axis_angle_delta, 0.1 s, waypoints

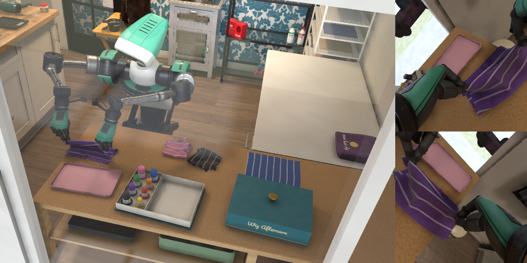R 637 -222 857, -8 1 -100, 98 19 -8, 0, tips 17 43 125, 25 49 125, 8 51 126, -10 43 56, -22 42 51. L 667 -17 870, -20 0 -98, -95 26 20, 0, tips 13 -45 125, 25 -48 125, 4 -49 127, -10 -43 56, -22 -42 51. Base. Camera 1950 592 1993, -80 -12 -59, -19 98 7

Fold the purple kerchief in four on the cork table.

right position: 0.4 0.0 -0.3; rotation: -0.04 -0.99 -0.13 0.8; thumb: 0.0 2.2 -0.9; index: -0.4 -0.9 -0.4; middle: -0.3 -1.1 -0.6; ring: 0.0 0.0 0.0; little: 0.1 -0.1 0.1
left position: 0.5 0.1 -0.5; rotation: 0.17 0.93 0.33 0.2; thumb: 0.4 -2.2 -0.9; index: -0.5 0.9 -0.4; middle: 0.1 1.2 -0.7; ring: 0.0 0.0 0.0; little: 0.0 0.0 0.0
base: 0.0 0.1 0.0
